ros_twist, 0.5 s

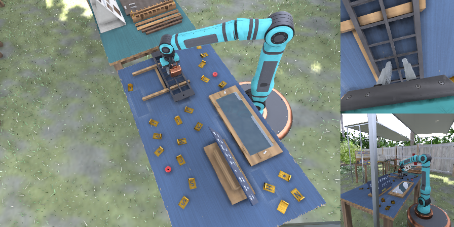R 449 -421 886, 0 0 -100, -97 26 0, 30. Base. Camera 904 352 1918, -22 -44 -87, -80 60 -10

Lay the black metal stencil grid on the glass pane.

twist: {linear: {x: 0.000, y: -0.001, z: -0.003}, angular: {x: 0.00, y: -0.02, z: -0.02}}
gripper: {position: 0.000}
cmd_vel: {linear: {x: 0.000, y: 0.000}, angular: {z: 0.000}}
